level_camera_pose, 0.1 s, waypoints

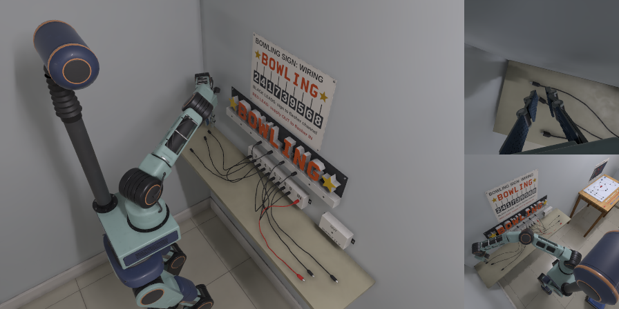R -110 1112 1429, 7 99 14, 90 0 -44, 22. Base. Camera 1205, 0 68 73, 100 -1 0
R472778607507599514590500456022 B500500500

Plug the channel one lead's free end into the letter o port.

R472781609501599516600500492022
